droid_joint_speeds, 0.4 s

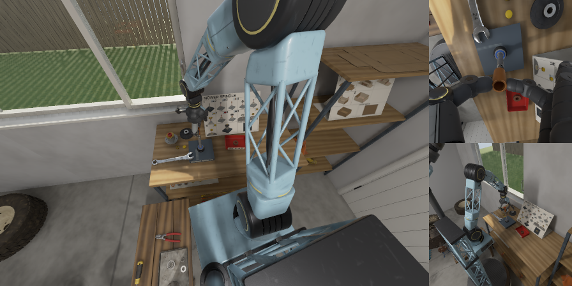R joints 6 16 17 122 -8 43 43, 575 84 232, 0 0 -100, 90 -44 1, 18, tips 0 -23 157, 30 105 172, 0 18 159, -30 96 176. Torso joints 531. Camera 10 179 854, 57 -20 -80, -33 -94 0

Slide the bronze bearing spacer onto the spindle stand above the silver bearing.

[0.00, 0.07, -0.01, 0.02, -0.01, -0.09, -0.01, 0.98, 0.000, 0.000, 0.000, 0.000, 0.000, 0.000, 0.000, 0.000, 0.000, 0.000, 0.000, 0.000, 0.000]
